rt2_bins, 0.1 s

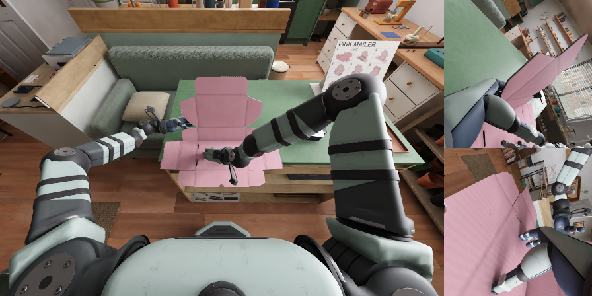R 437 24 863, 40 -8 -91, 25 97 2, 81, tips 12 -11 103, 17 90 104, 6 96 105, -11 90 102. L 545 120 972, -39 -89 23, -78 46 42, 81, tips 13 10 103, 18 -88 105, 4 -90 105, -10 -91 102. Base. Head 0 57. Camera 123 0 1442, 54 0 -84, 0 -100 0

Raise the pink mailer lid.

0 128 128 128 128 128 128 0 128 128 128 128 128 128 127 125 128 128 128 128 119 128 126 128 117 128 0 128 128 128 128 128 128 128 128 128 128 128 128 128 128 128 128 128
